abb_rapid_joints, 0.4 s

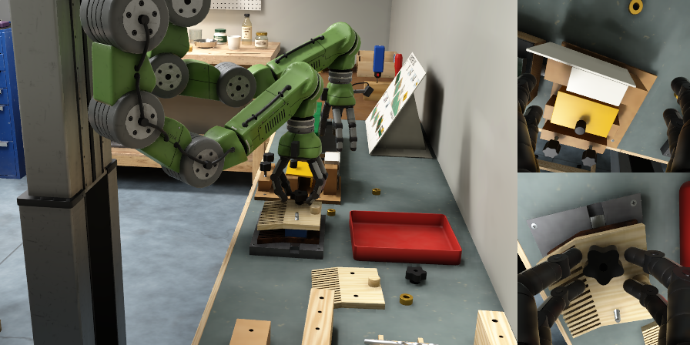R joints -48 -2 42 77 108 161 166, 364 114 91, 1 0 -100, 98 -19 1, 40, tips 19 -28 147, 18 28 147, -18 28 147, -18 -28 147. L joints 30 -16 82 48 61 -150 140, 443 407 144, 0 0 -100, 32 -95 0, 126, tips 18 74 147, 18 -74 147, -18 -74 147, -18 74 147. Torso joints 779. Base. Camera 444 -1295 620, -11 94 -32, 99 12 1
T_ROB_R: MoveAbsJ [-47.8,-1.9,42.3,77.4,107.7,161.5,166.4], vmax, fine, tool0;
T_ROB_R: g_MoveTo 40.4;
T_ROB_R: Set_thumb [18.6,-28.2,146.7];
T_ROB_R: Set_index [18.4,28.2,146.8];
T_ROB_R: Set_middle [-18.4,28.4,146.5];
T_ROB_R: Set_ring [-18.4,-28.3,146.9];
T_ROB_L: MoveAbsJ [29.9,-16.0,81.5,48.2,61.5,-149.7,140.4], vmax, fine, tool0;
T_ROB_L: g_MoveTo 126.1;
T_ROB_L: Set_thumb [18.4,74.0,146.6];
T_ROB_L: Set_index [18.4,-74.1,146.5];
T_ROB_L: Set_middle [-18.4,-74.1,146.5];
T_ROB_L: Set_ring [-18.4,74.1,146.5];
Set_torso [779.5];
Set_base [0.0,0.0,0.0];

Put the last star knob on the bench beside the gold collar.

T_ROB_R: MoveAbsJ [-47.5,-2.3,42.8,77.2,107.6,161.8,165.8], vmax, fine, tool0;
T_ROB_R: Set_thumb [18.0,-28.9,146.6];
T_ROB_R: Set_index [18.4,27.9,146.7];
T_ROB_R: Set_middle [-18.4,29.1,146.9];
T_ROB_R: Set_ring [-18.4,-28.2,147.0];
T_ROB_L: MoveAbsJ [29.9,-15.9,81.4,48.1,61.5,-149.6,140.4], vmax, fine, tool0;
Set_base [0.1,0.0,0.0];
